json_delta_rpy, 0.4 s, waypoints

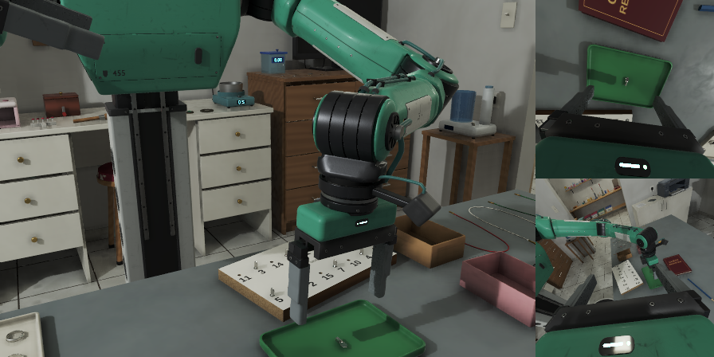R 560 -145 1150, -7 93 -36, 99 2 -15, 110. L 634 106 842, -2 -4 -100, 16 -99 4, 110. Camera 1067 -160 1151, -88 36 -30, 38 93 -1

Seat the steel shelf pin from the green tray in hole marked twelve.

{"right": {"position": {"x": 0.1, "y": 0.0, "z": 0.2}, "rotation": {"roll": 0.0, "pitch": -0.1, "yaw": 0.0}}, "left": {"position": {"x": 4.9, "y": 5.7, "z": -2.6}, "rotation": {"roll": 2.7, "pitch": -0.8, "yaw": -5.2}}}
